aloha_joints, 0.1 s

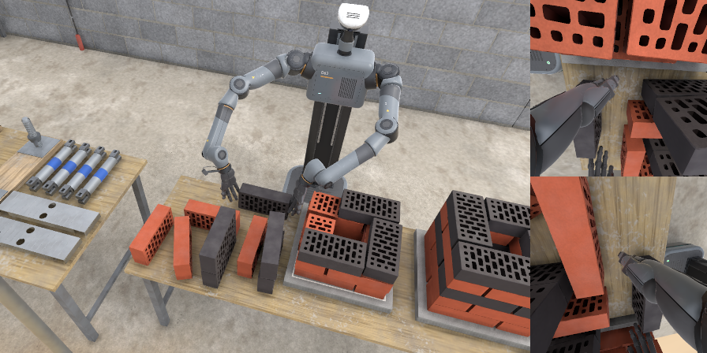R joints 51 64 -84 52 -40 53 -69, 646 -344 164, 58 70 -42, -45 -16 -88, 28, tips 58 103 74, 33 143 96, 6 153 101, -23 157 77. L joints 71 22 -90 57 -89 32 -1, 639 -127 177, 60 -73 -33, 28 -20 94, 28, tips 58 -103 74, 33 -143 97, 6 -153 101, -23 -156 78. Torso joints 638. Base. Camera 1698 -12 1455, -68 -13 -72, -24 97 5
[1.239, 0.381, -1.562, 0.994, -1.548, 0.556, -0.017, 0.29, 0.058, -0.103, 0.074, 0.033, -0.143, 0.097, 0.006, -0.153, 0.101, -0.023, -0.156, 0.078, 0.898, 1.111, -1.464, 0.903, -0.697, 0.924, -1.200, 0.30, 0.058, 0.103, 0.074, 0.033, 0.143, 0.096, 0.006, 0.153, 0.101, -0.023, 0.157, 0.077, 0.638, 0.000, 0.000, 0.000]

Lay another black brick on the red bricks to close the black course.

[1.233, 0.368, -1.548, 1.014, -1.551, 0.499, 0.066, 0.30, 0.058, -0.103, 0.074, 0.033, -0.142, 0.097, 0.006, -0.153, 0.101, -0.022, -0.145, 0.097, 0.884, 1.120, -1.443, 0.968, -0.657, 0.893, -1.122, 0.30, 0.058, 0.103, 0.074, 0.033, 0.143, 0.096, 0.006, 0.153, 0.101, -0.022, 0.143, 0.098, 0.637, 0.000, 0.000, 0.000]
